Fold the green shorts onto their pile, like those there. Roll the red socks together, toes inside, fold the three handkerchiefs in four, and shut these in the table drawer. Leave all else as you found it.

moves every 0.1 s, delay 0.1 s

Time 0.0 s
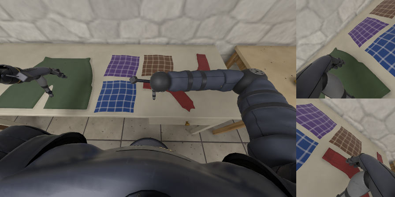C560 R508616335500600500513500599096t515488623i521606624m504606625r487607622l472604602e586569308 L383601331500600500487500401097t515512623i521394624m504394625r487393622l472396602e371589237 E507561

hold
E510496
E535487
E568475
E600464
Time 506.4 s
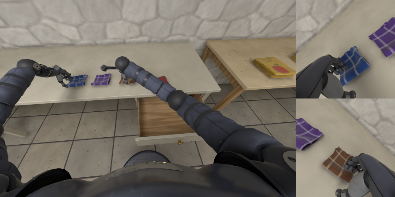C554 R459622382501600495492505600057t515511625i521583626m504583625r488584621l472586609e527584315 L361623375500600494508494400059t515490624i521416625m504416625r487416622l473414609e371573275 E495555

R500501501500500501500
R502500500
hold
hold
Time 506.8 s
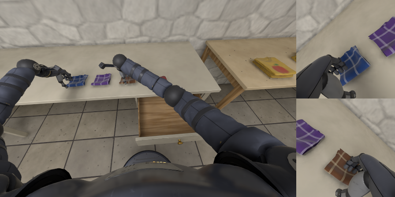C554 R458623383500600494492506599057t515511625i521583626m504583625r488584621l472586609e526584315 L360623375500600494508494400059t515490624i521416625m504416625r487416622l473414609e371573275 E495555

hold
L499500500
hold
hold
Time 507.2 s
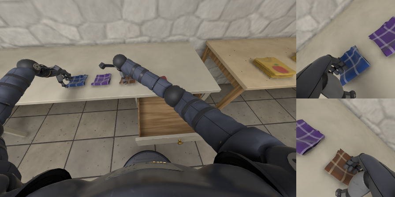C554 R458623383500600494492506599057t515511625i521583626m504583625r488584621l472586609e527584315 L360623375500600494508494400059t515490624i521416625m504416625r487416622l473414609e371573275 E495555

hold
R500503500 L501502501
R501506500e503499502 L502505501
R501509499e504499502 L502509501
R502510500e504499502 L502510501
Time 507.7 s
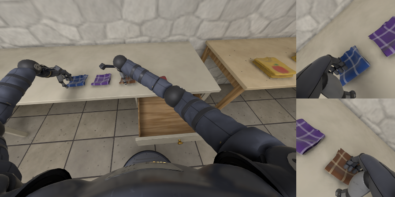C554 R459625383500600495492505600057t515511625i521583626m504583625r488584621l472586609e528584316 L361625376500600495508495400059t515490624i521416625m504416625r487416622l473414609e372573276 E495555

R501511499e503500501 L502511501
R502511499e503501501 L502511501
R502512499e503501501 L503511501
R502511499e502500502 L503510501
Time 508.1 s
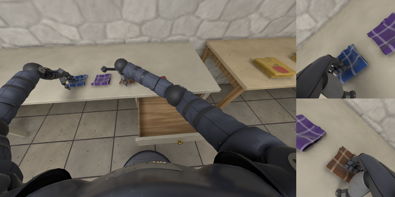C554 R459630383500600494492506600057t515511625i521583626m504583625r488584621l472586609e529584316 L361630376500600494508494400059t515490624i521416625m504416625r487416622l473414609e373575276 E495555

R501508499e501499502 L502509501
R501506499l500499500e501499502 L501507500l500501500
R501504496500500500500e503500502 L501504496
R501501492r500498500l500497500e506500502 L501501492t500498500i500501500r500503500l500503500
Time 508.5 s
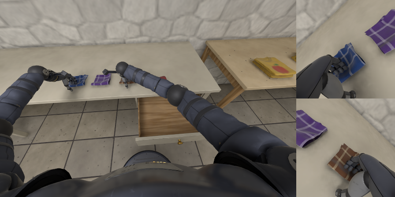C554 R460633383500600495492505600057t515511625i521583625m504583625r488584621l472586609e530584317 L362633376500600495508495400059t515490624i521416625m504417625r487416622l473414609e373577276 E495555

R501501490i500499500m500499500r500499500l501500500e507501502 L501500489t500499500m500501500r500501500l499500500
R501501490i500499500m500499500r500498500l500498500e508500502 L501501489t500498500m500501500r500502500l500502500
R501501489t500504499i500497500r500496500l500496500e508499503 L501501488t499500500i500502500m500502500r500499500l500499500
R502501488t500501499i500498500m500498500r500499500l500499500e508499503 L502500488499500500500t499499500i500501500m500501500r500501500l500501500
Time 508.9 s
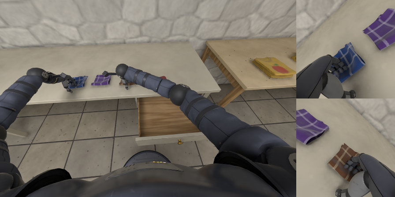C554 R460633379500600495492505600058t515511625i521583625m504583625r488582621l473584609e533584318 L363633373500600495508495400058t516489624i521417625m504417625r487418622l472416609e371576272 E495555

R502501487t500503500i500498500r500496500l500497500e508500503 L501500487t500495500i500503500m500501500r500505500l500504500
R501501486499500500500t500499500m500498500r500501500l500502500e507499503 L501501486t500499500i500501500r500503500l500502500
R501501486i500498500e507496504 L501501485t500495500i500503500m500502500r500504500l500504500
R501501486t500501500i500499500m499500500r500501500l500501500e507494504 L502500484t500501500i500501500m500500501r500499500l500499500
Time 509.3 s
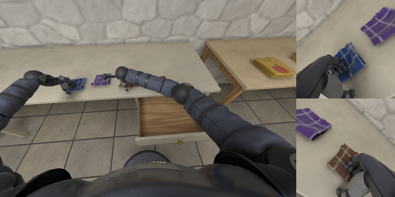C554 R460633373500600495492505600054t515513624i521582625m504582625r488580621l472582609e538583319 L363633366500600494508494400053t515486624i521418625m504418625r488421622l473419609e367575265 E495555

R502501485t500505500i500498500m500499500r500497500l500496500e507497503 L502500484499500499500t500496500i500503500m500501500r500502500l500502500
R502501484t500501500m500498500r500499500l500499500 L501501484t500501500i500501500r500499500l500499500
R502501484t500504500i500497500r500496500l500496500 L501501484i500501500m500503500r500498500l500498500
R501501485t500499500m500498500r500501500l500501500 L502501484501500500500t500501500i500501500m500503500r500499500l500499500
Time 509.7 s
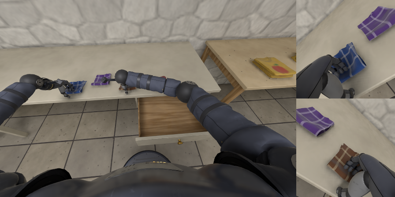C554 R461633367500600495492505600050t515516624i521581625m504581625r488579621l472580609e540582320 L363633360501600494508494401050t515484624i521420625m504419625r488422622l472420609e365573260 E495555

R501503489505500500500t500504500m500499500r500497500l500497500 L501503488506500501500m500503500
R501505492512500501500t500499500i500497500m500498500r500501500l500501500 L500504492512500501500m500501500r500502500l500502500
R501505493515500501500t500504500m500499500r500497500l500497500 L500505493515500501500t500495500i500502500m500501500r500505500l500505500
R501506494516500501500t500499500i500497500m500497500r499500500l500500499 L500505494516500501500t500498500i500503500m500502500r500502500l500502500
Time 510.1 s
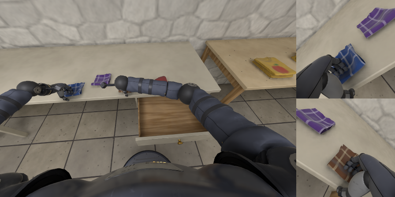C554 R461634362499600507492493599047t515517624i521579625m504579625r488577621l472579609e544586319 L364634355499600506508506401049t515485624i521421625m504421625r488422622l472420609e361569249 E495555

R500506494516500501500t500504500m500499500r500497500l500497500 L500505494516499501500t500497500i500502500m500501500r500504500l500504500
R500505494515500502500t500501500i500497500m500497500r500499500l501500500 L500505495516499501500t500499500i500503500m500503500r500501500l500500499
R500505494515500502500t500503500i500498500m500499500r500497500l500497500e502506497 L502505495515500501500t500498500i500501500m500501500r500503500l500503500
R500505495514500501500t499500500r500499500l500499500 L503504496514501501500t500500501r500501500l500501500
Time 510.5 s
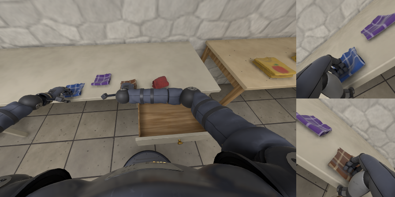C554 R461636361498596527492473596043t515520624i521577625m504578625r488575621l472577609e545589317 L364636353498596527509527404044t515482624i521423625m504422625r488426622l472424609e360567243 E495555

R500504495514500501500t500501500i500499500r500497500l500497500 L503504496514501501500t500499500i500501500r500503500l500503500
R500504495515500501500t500505499i500496499m500498500 L502504496515501501500t500495500i500504500m500502500e513539475
R500503495515500502500t500502500i500495500m500496500 L500504494515500502500t500496500i500505500m500505500r500501500l500501500e519545474
R500503495513500502500t500503500i500495500m500496500r500498500l500498500 L498503494513499502500t500496500i500505500r500502500l500502500
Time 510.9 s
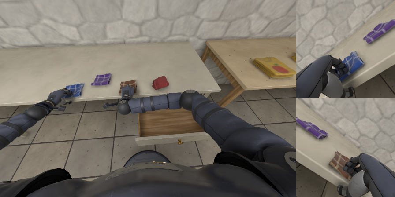C554 R462637359496587550493450586038t515523624i521575625m504576625r487572621l473574609e545593315 L365637352497587550507550414039t515478624i521426625m504424625r488429622l472426609e365583231 E495555

R500502495512500501500i500496500m500496500r500498500l500498500 L498502494512499501500i500504500m500505500
R501502495511500501500t500503500i500495500m500496500r500496500l500496500 L499502496511500501500i500501500m500500501r500504500l500504500
R501501496510500501500t500503500i500495500m500496500 L500502496510500501500t500494499i500503500m500501500r500504500l500504500
R501501497510500501500t500504500i500495500m500496500r500496500l500496500 L501501496510500501500t500496500i500505500m500505500r500504500l500504500
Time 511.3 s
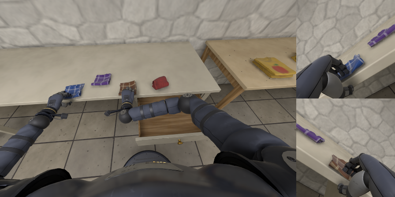C554 R462638358495576564494435576031t515525624i521570626m504571625r487569621l472571609e544596313 L364638350495577564506564424032t515476624i521430625m504428626r488432622l472430609e375599224 E495555

R500501496510500501500t500504500i500495500m500496500r500497500l500497500 L501501496510500501500t500496500i500505500r500503500
R500501496510500501500t500504500i500495500m500496500r500496500l500496500e494503498 L500501497510500501500t500497500i500505500m500505500r500503500l500503500
R500501497509500500500t500504500m500496500l500497500 L500501497510500501500t500497500m500505500r500503500l500503500
R501500498509500500500i500496499m500496500 L501500497509499501500t500497499i500502499m500501499r500505500l500505500
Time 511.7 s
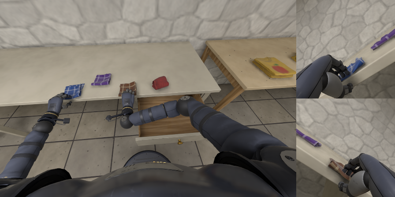C554 R462637357494566575495425565021t515530624i521565626m504566625r487564621l472566609e541597311 L364637349495566575505575434021t516470624i521436626m504434625r488436622l472434609e386610222 E495555

R501500498506500501500t500502499i500496499m500499500r500495500l500495500 L501500498506499501500t499501500i500502500m500501500r500502500l500503500
Rt499500500i500498500r500497500l500497500 Lt500499500i500502500m500501500r500505500l501505500
Rt500502500i500499500m499500500r500496500l500496500 Lt500495499i500504499m500502500r500503500
Rt500506499i500497499m500498500 Lt500501500i500500499m500501500r500501500l500501500
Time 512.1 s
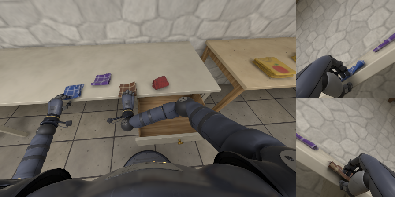C554 R462637356493560580495420560017t515532624i521562626m504564625r487561622l472562609e541598311 L364637349493560579505580440017t515469624i521438625m504436625r488441622l472439609e390613222 E495555

Rt500499500i501500500r500501500l500501500 L500500500t500499500i500501500r500502500l500501500
Rr500504500l500504500 Lt500496499i500503499m500501499
Lt501491498i500506499m500503499
Rr500502500 Lt500502501i500499500m500501500r500495500l500495500
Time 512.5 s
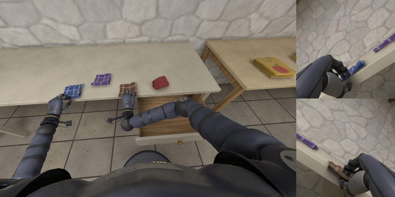C554 R462637356493560580495420560016t515532624i522562626m504563625r487562622l472563609e541598311 L364637349493560579505580440012t515465623i521440625m504438625r488443622l473441609e390613222 E495555

Ri499500500 Li500497501r500493499
Rr500499500 Lr500495500
Lr500499500
hold
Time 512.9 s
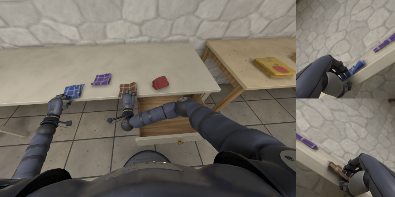C554 R462637356493560580495420560016t515531624i521562626m504563625r487563622l472564609e541598311 L365637348493561579505580440016t515468624i521438625m504438625r488437622l472436609e390613222 E495555

Rt500499500m500501500r500501500l500501500 L500499501499500500500t500502500i500498500m500498500r500499500l500498500
R500498500 L500497502497500499500r500498500
R500496500499500500500t500498500i500502499m500502500r500502500l500502500 L500495502494500499500t500504500i500497500m500496500r500496500l500496500
R500495501498500500500 L500494502493500499500
